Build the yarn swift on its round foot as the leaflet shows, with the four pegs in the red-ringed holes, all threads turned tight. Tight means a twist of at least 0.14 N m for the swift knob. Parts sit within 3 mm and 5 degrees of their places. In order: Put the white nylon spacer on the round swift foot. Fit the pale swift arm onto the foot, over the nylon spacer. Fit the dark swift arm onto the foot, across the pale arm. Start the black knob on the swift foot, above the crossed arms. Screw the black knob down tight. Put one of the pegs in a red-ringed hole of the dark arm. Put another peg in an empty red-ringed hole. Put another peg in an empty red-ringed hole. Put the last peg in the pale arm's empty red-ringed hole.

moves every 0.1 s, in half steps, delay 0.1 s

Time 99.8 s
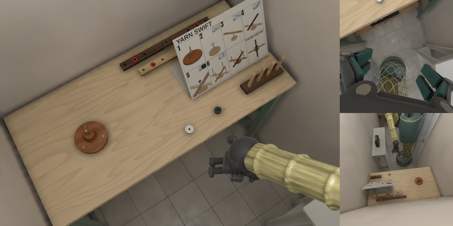C568 R544764304500600500599500487112e604622242

hold
R500496500
R500486500e500488500
R500474500e500474502
R500462500e500462502
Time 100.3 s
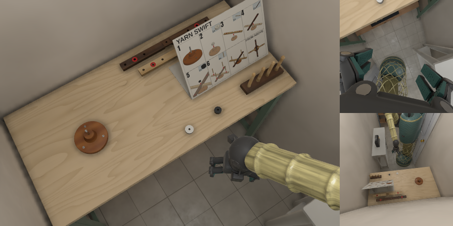C568 R544762304500600500599500487112e605621242

R498454500e500456498
R500448500e501454494
R500454498e503458496
R500460498e502460500
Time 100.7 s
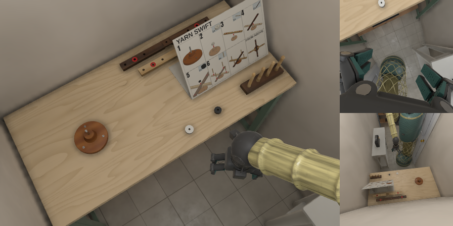C568 R544751304500600500599500487112e605612242

R500460500e500460502
R500458502e500458500
R498458500e500460500
R498460500e500460500
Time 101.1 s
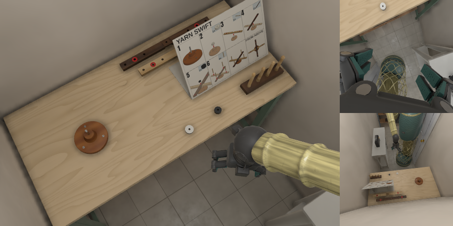C568 R544742304500600500599500487112e605603241

R500460500e500460500
R500462500e500460500
R500462500e500460500
R500462500e500460502
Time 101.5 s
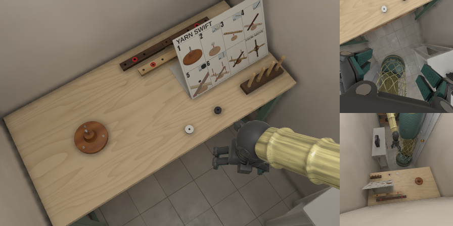C568 R544733304500600500599500487112e605594241

R500458500e500458500
R500462500e498460502
R500472500e497464505
R498484498e497478505
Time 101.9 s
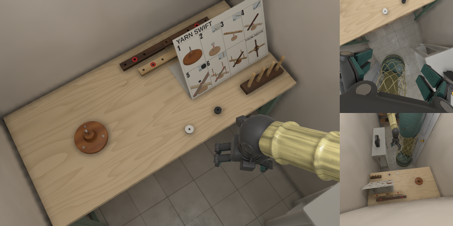C568 R544725304500600500599500487112e605585242

hold
R500500500
hold
hold
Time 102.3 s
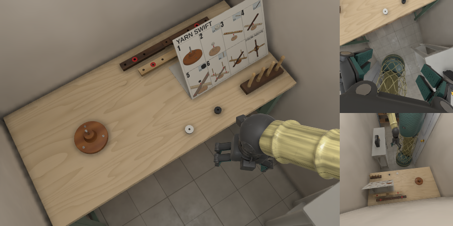C568 R544724304500600500599500487112e604582242

hold
B502500501
B508500505
B517500512
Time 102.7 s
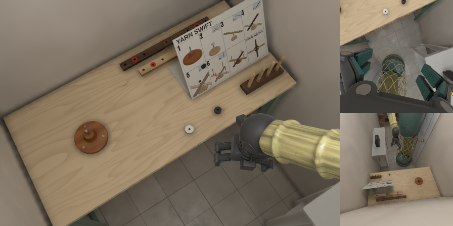C568 R543724304500600500599500487112e604582243

B527500519
B536501524
R497502505 B544501530
B551501533
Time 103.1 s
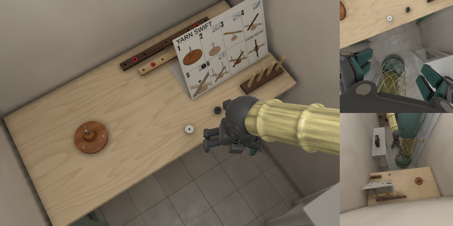C568 R535724317500600500600500493112e601582257

B556502536
B560502540
B562502540
B562502540
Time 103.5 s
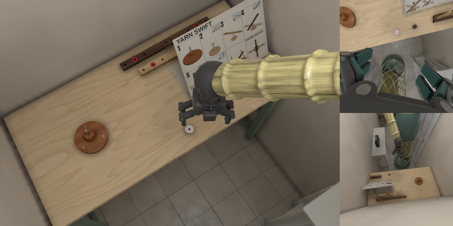C568 R519724340500600500600500505112e591582286

B560502540
B557502538
B553502535
B547502530
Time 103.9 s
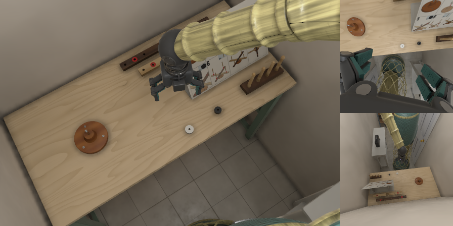C568 R498724360500600499599500517112e576582316

B539501525
B530501519
B521501514
R503496495 B511501507
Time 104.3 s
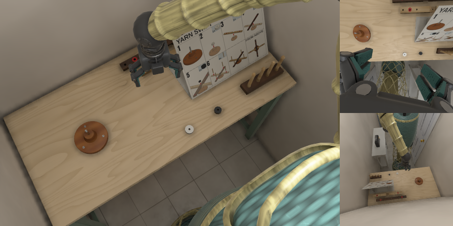C568 R484724372500600499597500524112e565582335

B504501505
B500501515
B499501531
R494500498 B499501546
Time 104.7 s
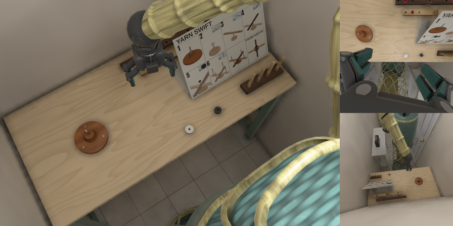C568 R480724371500600499596500527112e561582339

B500501557
B500501565
R498500499 B500501568
B499501567
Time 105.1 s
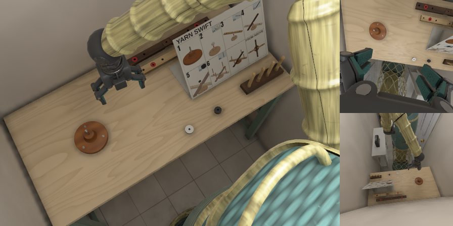C568 R456724357500600499590500544112e544582340

B499501562
B500501554
B500501542
R504500502 B500501527
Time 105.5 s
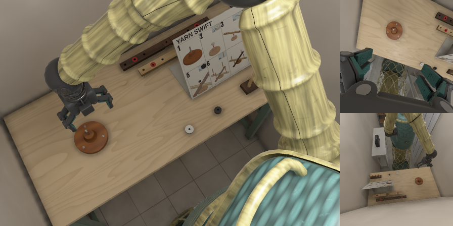C568 R435724339500600500580500559112e523582337

hold
R504498502
hold
hold
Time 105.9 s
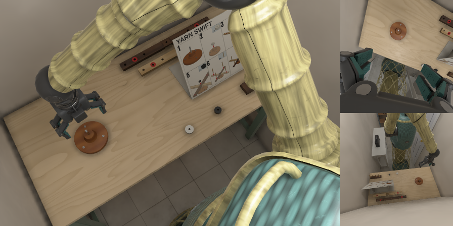C568 R432724336500600500579500562112e519582336

hold
R507492500 B500500500
R520488506500500500494
R539506513500498500500
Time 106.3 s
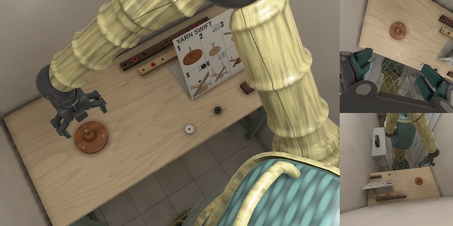C568 R433723336500600500579500562112e520582336

R554534518500496500488
R562556519500490500500
R565568520500484500492
R568572521500480500500e501518535
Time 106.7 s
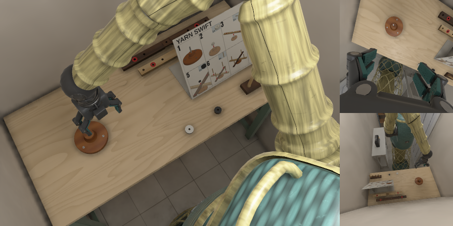C568 R445731340500600499575500566096e523581339

R571574521502480499492e497522533
R568574521502480499500e491522527
R567574519500478500493e486524523
R568572521500478500500e482524521
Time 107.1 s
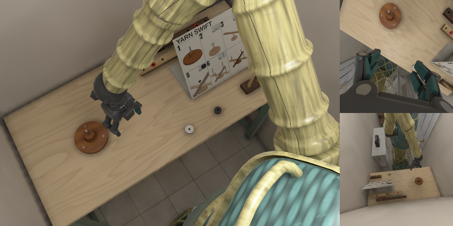C568 R461748345500600500564500577082e523586347

R568572521502478499492e475526516
R568572521502478499500
R568574521500478500492
R568572521502480499500
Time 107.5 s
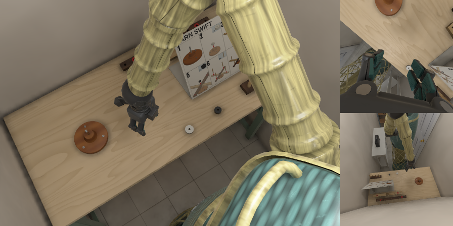C568 R476764349500600499549500587068e518592351

R568572521502480499496
R570572519502478499500
R568574521500478500500
R568574521500478500500
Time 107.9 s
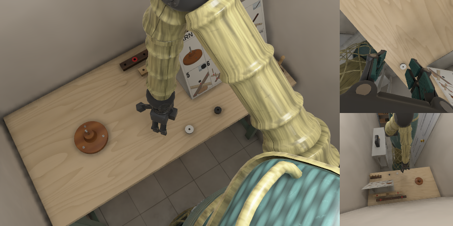C568 R491780354500600499535501594060e505601351

R568574521502478499500
R564574518502480499500e398594463
R559574517503484501500e432596501
R554576518503490501500e462592534
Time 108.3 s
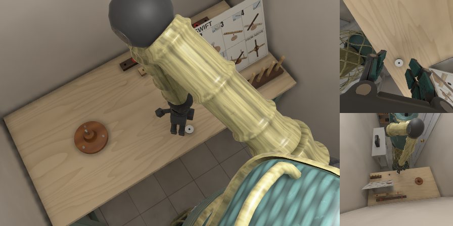C568 R505797358500600499519501598060e485619346

R547574517502494499500e483584547
R527560509e494564539
R507540500e497542525
R501518497e498520511
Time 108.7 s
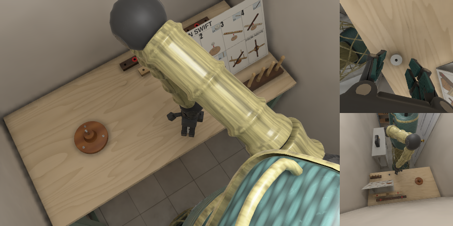C568 R513812361500600499515501599060e481637355

Re498506501
hold
hold
R502518499
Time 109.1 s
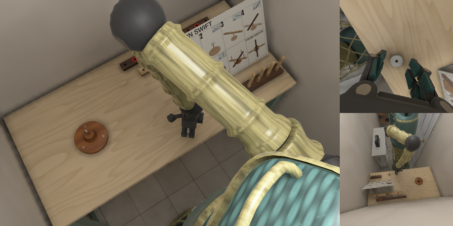C568 R513813361500600500516500599060e481639357

R503536501
R501538502e495542515
R501530502e503528519
R502516499e503516512
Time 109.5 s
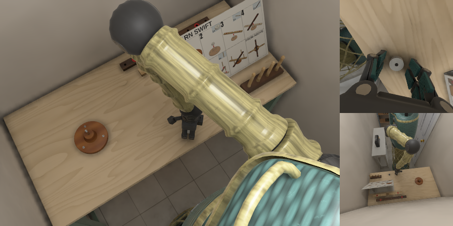C568 R514820361500600500515500599060e480646359

hold
hold
R498498501500500500460
R498500501500500500460
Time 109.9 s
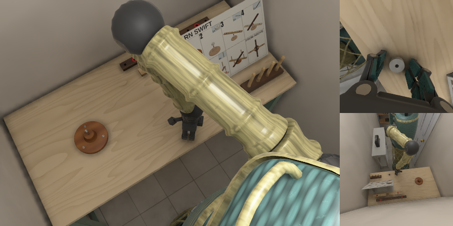C568 R514821361500600500515500599060e480648360

R500500500500500500460
R502500499500500500460
R500502500500500500490
R500500500500500500490
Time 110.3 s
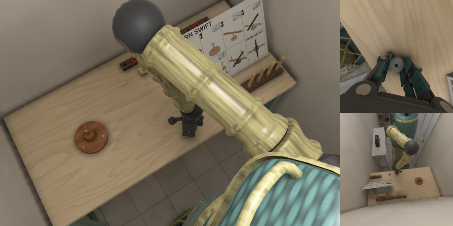C568 R514821361500600500516500599031e480648361

R500500500500500500490
hold
hold
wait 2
R493478500
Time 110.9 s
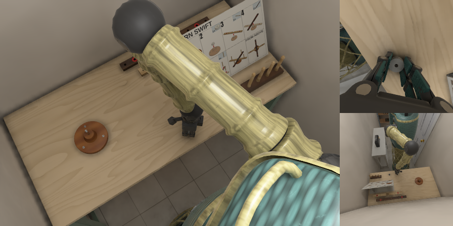C568 R514821361500600500516500599031e480648361

R480456499
R452448495500498500500
R425450491500494500500
R406458491500492500500
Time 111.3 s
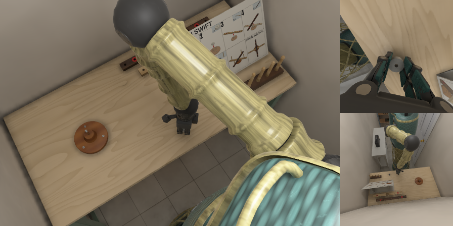C568 R506812361500600500514500599031e483638358

R399464491500490500500
R397470492500488500500
R397472492498488501500
R399472491498488501500
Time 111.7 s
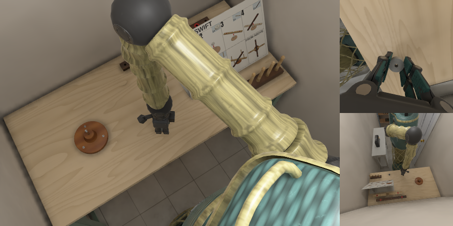C568 R484805359501600500506500600031e484627352

R397470492499488503500
R397472492501488502500
R399472491500488500500
R399472491500488500500
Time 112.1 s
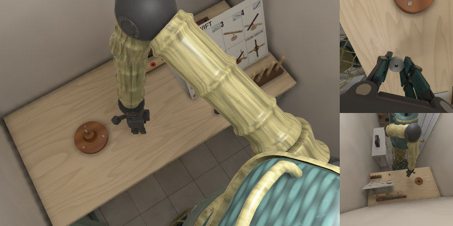C568 R462799357501600500497500600031e487623352

R397472492498488501500
R397472492499488503500
R399472491501488502500
R398472489500488500500e494518506
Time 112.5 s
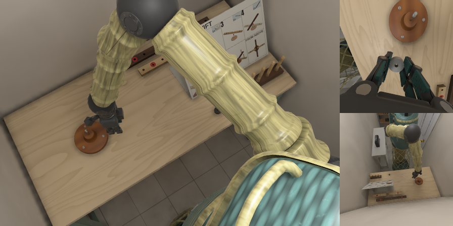C568 R439792355500600500488500599031e487624353

R398474489500488500500e492524510
R399478494499490503500
R401486494499492503500
R421504491
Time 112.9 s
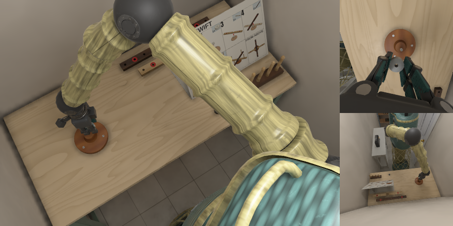C568 R417787353500600500479500598031e485628354

R444518494
R472524497
R493524500
R501522502
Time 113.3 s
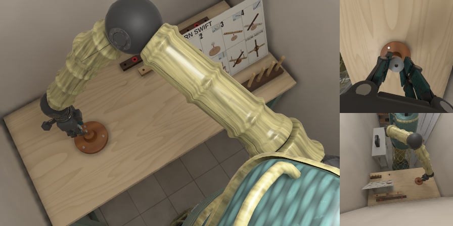C568 R406791352500600500478500598031e480637353

R503518501
R501512497
hold
hold
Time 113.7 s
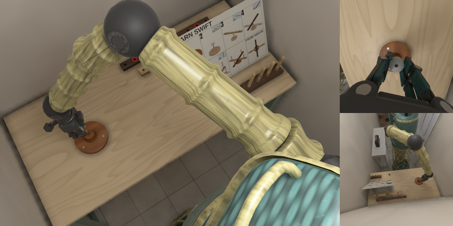C568 R406794352500600500478500598031e478639353

hold
hold
hold
R504500502
R509502503
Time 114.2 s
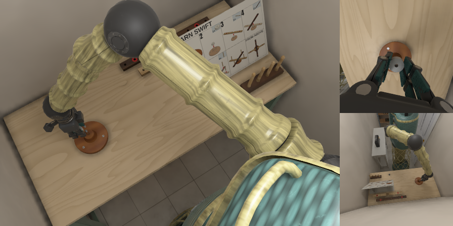C568 R406794352500600500478500598031e478639353

R511502502
R511502502
R509502503
R509502503
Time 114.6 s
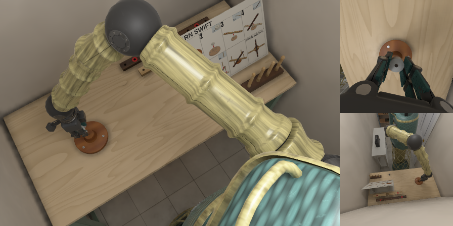C568 R409795353500600500478500598031e479639354

R511502502
R511502502
R511502502
R509502503
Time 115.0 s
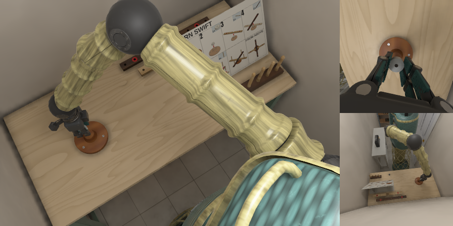C568 R411795354500600500478500598031e479638354

R507504503
R503508501
R500510500
R499510498
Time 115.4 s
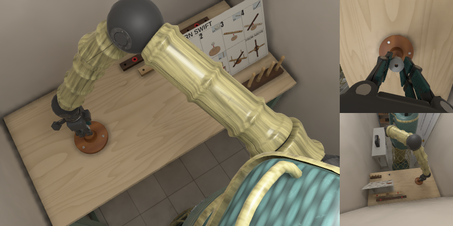C568 R412796354500600500478500598031e480639355

R499510498
R500510500
R500510500
R500510500
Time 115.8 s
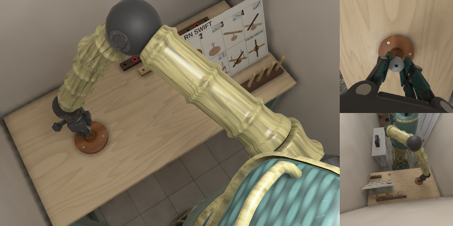C568 R412799354500600500478500598031e479640355

R500510500
R502510499
R502512499
R500512500
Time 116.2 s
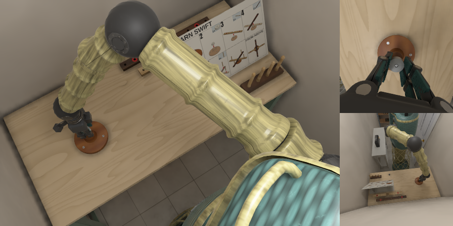C568 R412801354500600500478500598031e478642355

R500510500
R500510500
R500510500
R500510500
